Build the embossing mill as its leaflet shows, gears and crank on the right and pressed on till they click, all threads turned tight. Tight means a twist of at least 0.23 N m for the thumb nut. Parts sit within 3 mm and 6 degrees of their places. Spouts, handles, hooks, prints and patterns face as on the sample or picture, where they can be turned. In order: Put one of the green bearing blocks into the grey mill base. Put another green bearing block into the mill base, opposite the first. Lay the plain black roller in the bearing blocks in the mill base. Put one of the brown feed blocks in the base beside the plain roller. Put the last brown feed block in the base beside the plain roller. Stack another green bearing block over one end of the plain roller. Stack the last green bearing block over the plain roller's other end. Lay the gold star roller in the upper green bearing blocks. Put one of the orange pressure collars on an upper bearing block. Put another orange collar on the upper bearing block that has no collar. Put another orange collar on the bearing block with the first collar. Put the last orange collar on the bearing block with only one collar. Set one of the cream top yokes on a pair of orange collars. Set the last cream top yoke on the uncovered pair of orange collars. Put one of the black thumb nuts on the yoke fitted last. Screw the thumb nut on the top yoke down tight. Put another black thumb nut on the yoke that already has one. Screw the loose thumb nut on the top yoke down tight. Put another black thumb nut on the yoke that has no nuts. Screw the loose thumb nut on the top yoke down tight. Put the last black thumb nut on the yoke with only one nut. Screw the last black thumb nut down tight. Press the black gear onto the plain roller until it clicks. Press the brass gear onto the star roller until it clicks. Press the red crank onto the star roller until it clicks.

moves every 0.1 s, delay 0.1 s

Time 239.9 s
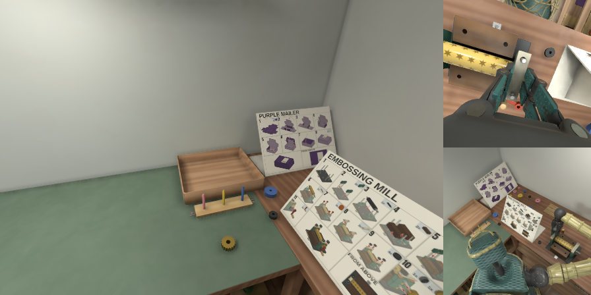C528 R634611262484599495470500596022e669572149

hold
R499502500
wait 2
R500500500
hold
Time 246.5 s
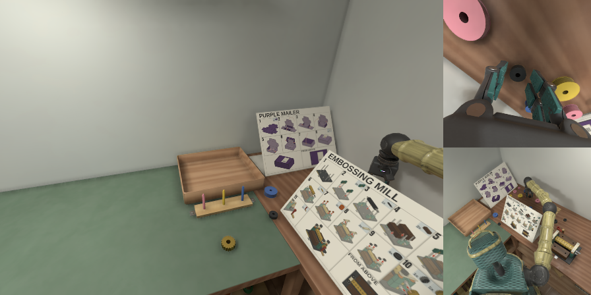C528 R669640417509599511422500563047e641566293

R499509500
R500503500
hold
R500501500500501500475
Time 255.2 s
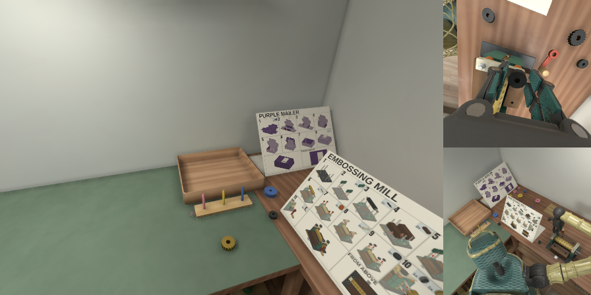C528 R641608265501600498595500530042e666558149

R500500510
R496500514
R492499515
R493499506
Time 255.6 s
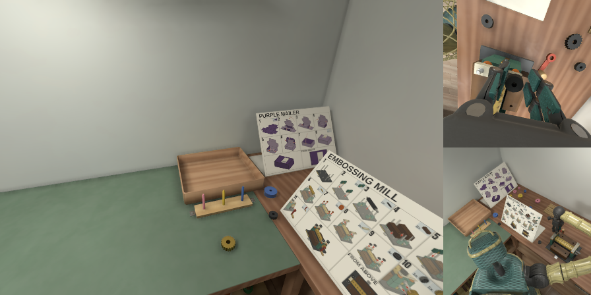C528 R641608268500600500596501529038e667556151

R496500493
R502500479
R506500470
R507500474
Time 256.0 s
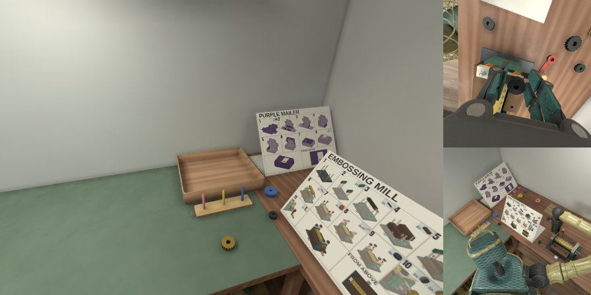C528 R640608266500600500596500529038e667558149

R507500484e497528486
R505499497e500509497
R503500509e503491508
R497499521
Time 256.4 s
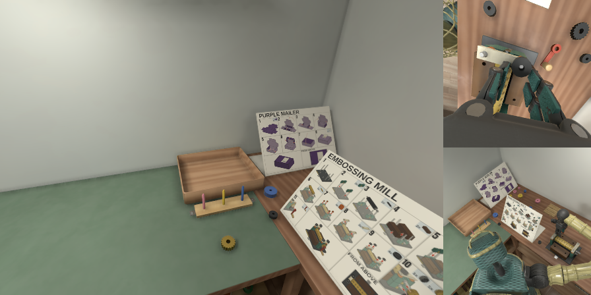C528 R643608259500600501596500529038e665570143

R492500530
R491500527
R491500517
R493499503
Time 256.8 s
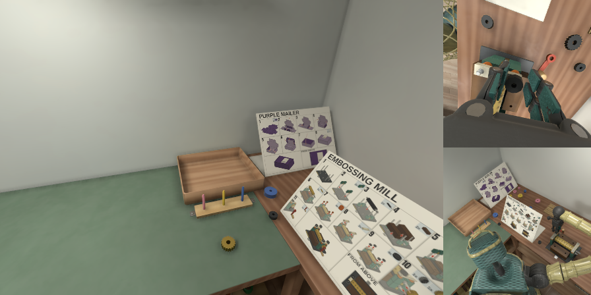C528 R641608269500600499596501529038e668557152

R496499491
R502500479
R506500470
R507499473
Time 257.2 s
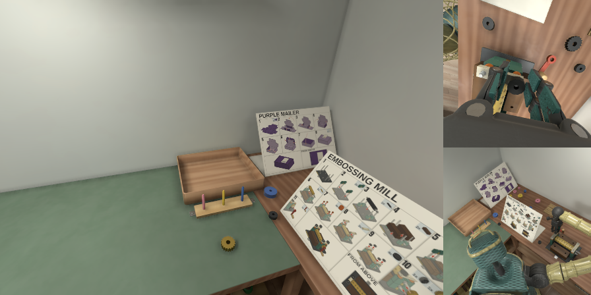C528 R640608266500600500596500529039e667560149

R507499483
R505500497
R502500510
R497499522
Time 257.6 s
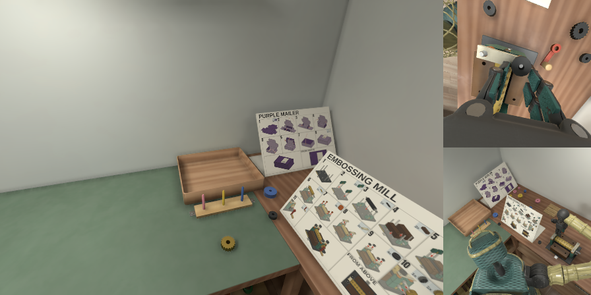C528 R643608259500600501596500529038e665571143

R493499530
R491499527
R491499517
R493499503
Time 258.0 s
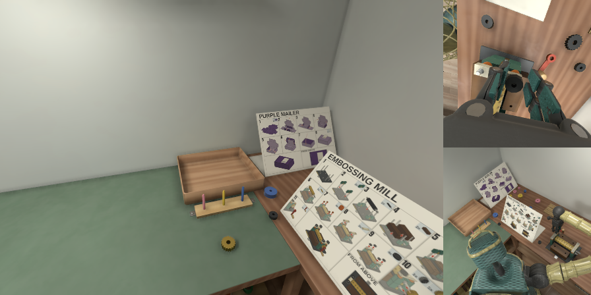C528 R641608269500600499596501529038e668557152

R496499491
R502500479
R506500470
R507500473
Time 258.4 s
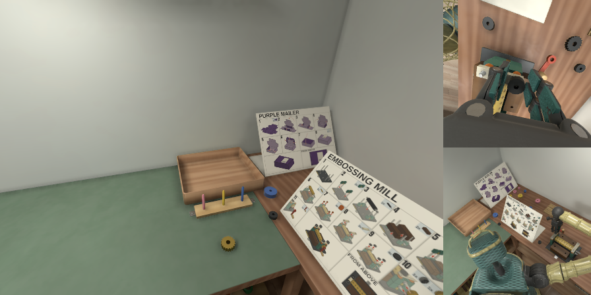C528 R640608266500600500596500529039e667560149

R507499483
R505499497
R502500510
R497500522
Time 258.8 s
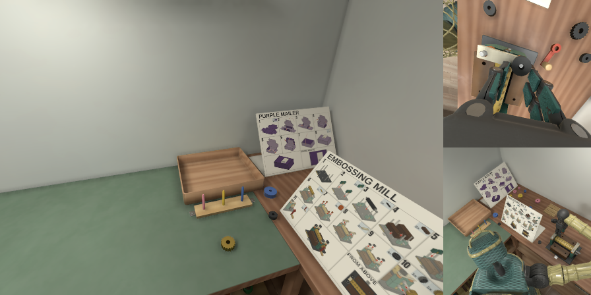C528 R644608260500600500596500529039e666569144

R493499530
R491499527
R491499517
R493499503
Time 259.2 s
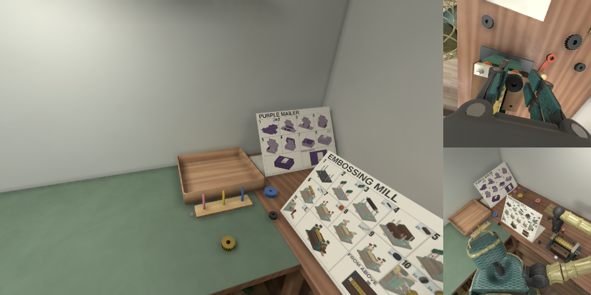C528 R641608269500600499596501529038e668557152

R496499491
R502500479
R506500470
R507500473
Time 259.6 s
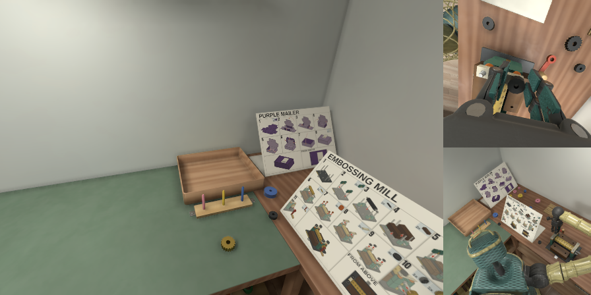C528 R640608266500600500596500529039e667560149

R507500483
R505499498
R502499510
R496499521
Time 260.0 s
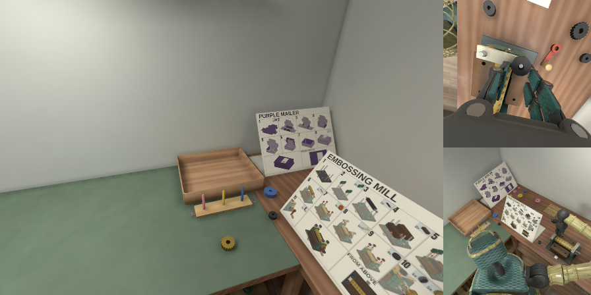C528 R643608259500600501596500529039e665570143

R493499530
R491500527
R491500517
R493499503
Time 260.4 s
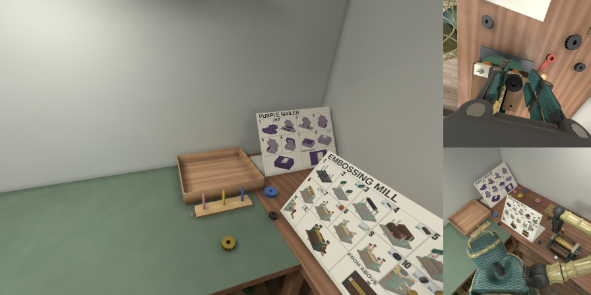C528 R641608269500600499596501529039e668555153

R496499491
R502500479
R506500470
R507500473
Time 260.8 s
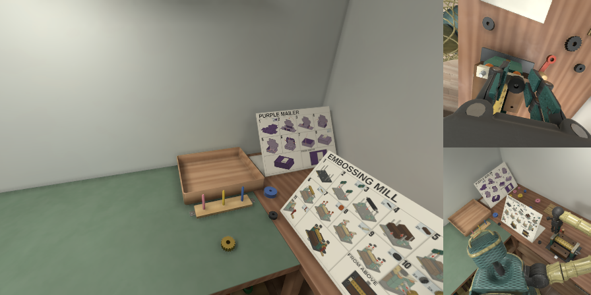C528 R640608264500600500596500529039e666564146

R507500483
R505500497
R502499510
R496499522
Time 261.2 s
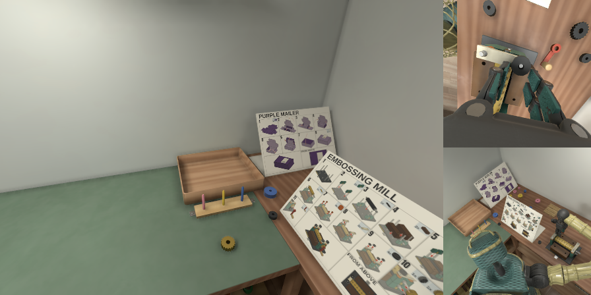C528 R643608260500600500596500529039e666568144

R492499530
R491499527
R491499517
R494499502
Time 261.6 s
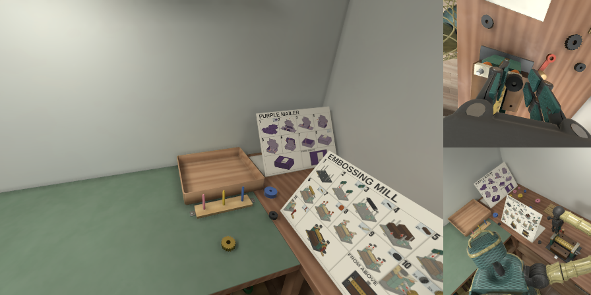C528 R641608269500600499596501529039e668556152

R497500490
R502500486
R505500485500500500483
R504500491
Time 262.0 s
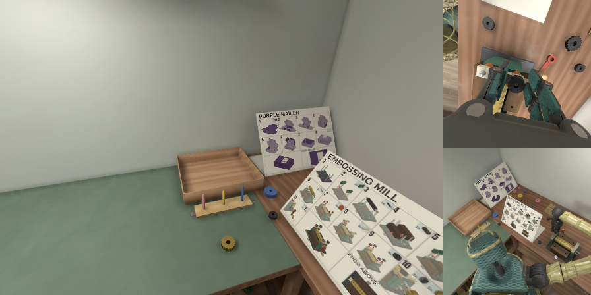C528 R640608267500600500596500529038e667558150

hold
hold
R499500500500502500500
R499500500500519500500
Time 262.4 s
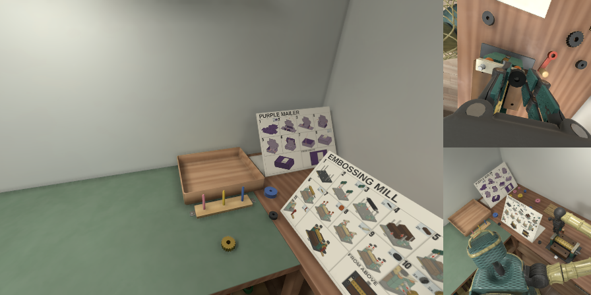C528 R641608265500600500596500529031e667562147

R499500499499539500500
R499500499499535500500
R499500499500516500500
hold
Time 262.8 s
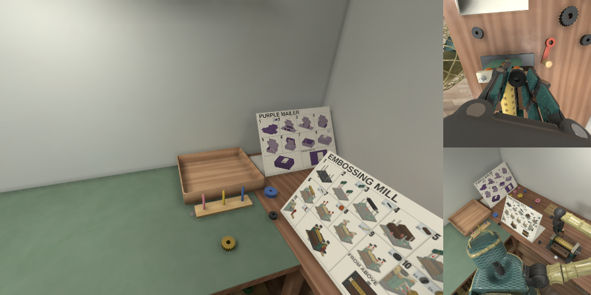C528 R641608265500600500600500490031e667561147

hold
R500500499499522500500
R500500499499544500500
R500499499499552500500e501503500
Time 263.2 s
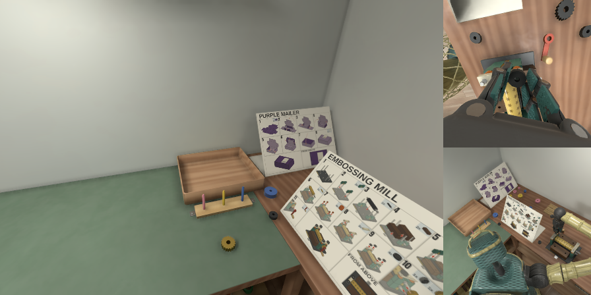C528 R641608265500600500597500475031e667561147

R500499499499551501500
R500499499499535501500
R499499499500515500500
hold
